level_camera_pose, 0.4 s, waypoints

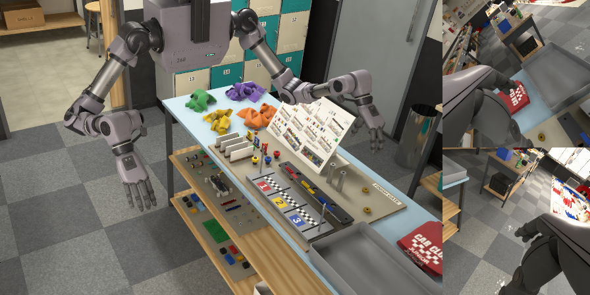R -201 874 1012, 10 99 6, 50 1 -87, 96, tips 15 -12 123, 26 105 124, 5 106 125, -16 106 122, -40 102 103. L 556 851 1305, 0 100 0, -49 0 87, 96, tips 15 12 123, 26 -105 124, 5 -106 125, -11 -40 68, -27 -37 62. Base. Camera 1203, 2 57 82, 100 -4 0
R450718503510599506550501413096t500500500i500500500m500500500r500500500l500500500 L639713576500600500451500587096t500500500i500500500m500500500r500500500l500500500 B500500500

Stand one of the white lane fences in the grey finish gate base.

Lr500500499l500499497 B496490518
